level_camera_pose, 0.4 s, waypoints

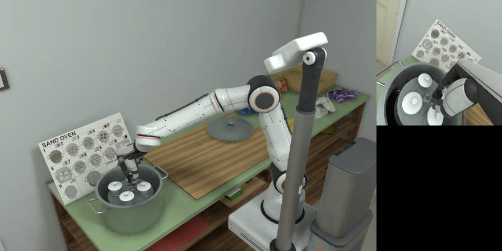R -257 913 1119, 1 100 1, -67 0 74, 8, tips 22 46 176, 22 87 178, 9 64 89, -14 60 80, -31 59 72. Base. Camera 1110, -1 51 86, 100 2 0
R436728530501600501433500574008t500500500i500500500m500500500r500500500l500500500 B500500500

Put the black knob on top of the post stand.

R434730528500600500432500574000t501511497i502490497r499500500l501500500
